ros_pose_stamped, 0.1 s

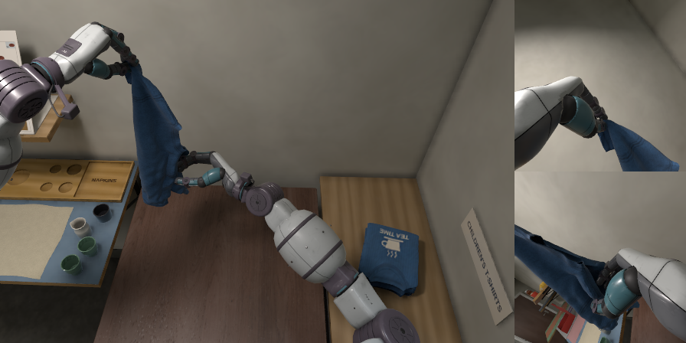R 799 -96 388, 0 100 -9, 100 0 1, 36, tips 21 30 153, 29 86 155, 6 86 154. L 827 -34 734, 59 -41 -70, -57 41 -71, 0, tips 20 -47 154, 31 -62 155, 6 -62 154. Base. Camera 55 -253 1218, 66 -5 -75, -10 -100 -2
right_pose: {position: {x: 0.7986, y: -0.0959, z: 0.3880}, orientation: {x: -0.517, y: -0.525, z: -0.481, w: 0.475}}
right_gripper: {position: 0.0358}
right_thumb: {thumb_x: 0.0214, thumb_y: 0.0298, thumb_z: 0.1531}
right_index: {index_x: 0.0294, index_y: 0.0862, index_z: 0.1545}
right_middle: {middle_x: 0.0061, middle_y: 0.0858, middle_z: 0.1543}
left_pose: {position: {x: 0.8272, y: -0.0338, z: 0.7340}, orientation: {x: -0.423, y: 0.819, z: -0.343, w: 0.180}}
left_gripper: {position: 0.0000}
left_thumb: {thumb_x: 0.0202, thumb_y: -0.0468, thumb_z: 0.1535}
left_index: {index_x: 0.0310, index_y: -0.0624, index_z: 0.1549}
left_middle: {middle_x: 0.0060, middle_y: -0.0616, middle_z: 0.1541}
base: {forward: 0.0000, left: 0.0000, turn_left: 0.000}

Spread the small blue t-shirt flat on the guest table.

right_pose: {position: {x: 0.7977, y: -0.0733, z: 0.3888}, orientation: {x: -0.518, y: -0.524, z: -0.481, w: 0.475}}
right_gripper: {position: 0.0359}
right_thumb: {thumb_x: 0.0215, thumb_y: 0.0294, thumb_z: 0.1538}
right_index: {index_x: 0.0294, index_y: 0.0864, index_z: 0.1546}
right_middle: {middle_x: 0.0061, middle_y: 0.0860, middle_z: 0.1543}
left_pose: {position: {x: 0.8271, y: -0.0337, z: 0.7341}, orientation: {x: -0.423, y: 0.819, z: -0.343, w: 0.180}}
left_thumb: {thumb_x: 0.0252, thumb_y: -0.0816, thumb_z: 0.1385}
left_index: {index_x: 0.0283, index_y: -0.0395, index_z: 0.1443}
left_middle: {middle_x: 0.0068, middle_y: -0.0517, middle_z: 0.1486}
